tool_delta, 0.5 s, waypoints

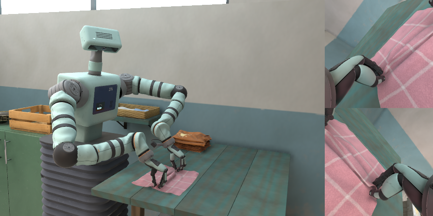R 5 510 1164, 5 100 -2, 92 -5 -39, 8, tips 12 19 104, 18 39 105, 4 40 106. L 83 512 1351, -1 100 0, -92 -1 39, 0, tips 13 -35 103, 18 -47 104, 4 -47 104. Base. Camera 1324, 0 16 99, 100 -3 0

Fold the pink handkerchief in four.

R499501505499500500492t502516498i499494498m500497498 L500500501500500500500t501496499i500503499m500500500 B500500500
